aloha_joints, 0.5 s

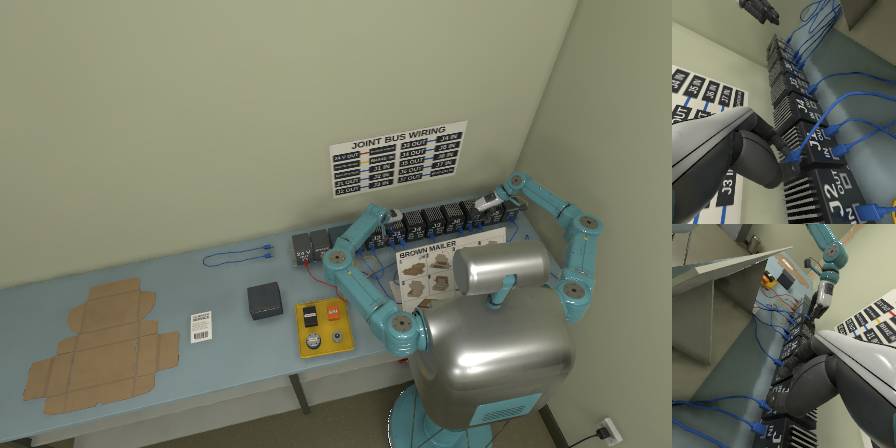R joints 88 45 -85 68 120 -69 -68, 557 -236 182, 3 3 -100, 11 99 4, 14, tips 15 26 124, 15 67 125, 6 43 75. L joints 88 30 -92 75 84 -42 -29, 626 114 152, 31 12 -94, -37 93 0, 3, tips 16 -34 124, 17 -59 125, 6 -45 62. Torso joints 353. Base. Camera -405 448 1492, 63 -7 -78, -18 -98 -5
[1.533, 0.531, -1.599, 1.315, 1.466, -0.732, -0.504, 0.03, 0.016, -0.034, 0.124, 0.017, -0.059, 0.125, 0.006, -0.045, 0.062, 1.534, 0.777, -1.479, 1.185, 2.099, -1.203, -1.188, 0.14, 0.015, 0.026, 0.124, 0.015, 0.067, 0.125, 0.006, 0.043, 0.075, 0.353, 0.000, 0.000, 0.000]

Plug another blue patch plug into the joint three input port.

[1.359, 0.583, -1.563, 1.321, 1.662, -0.675, -0.987, 0.00, 0.019, -0.050, 0.117, 0.019, -0.042, 0.119, 0.006, -0.045, 0.062, 1.534, 0.777, -1.480, 1.186, 2.099, -1.203, -1.188, 0.14, 0.015, 0.026, 0.124, 0.015, 0.067, 0.125, 0.006, 0.043, 0.075, 0.353, 0.000, 0.000, 0.000]
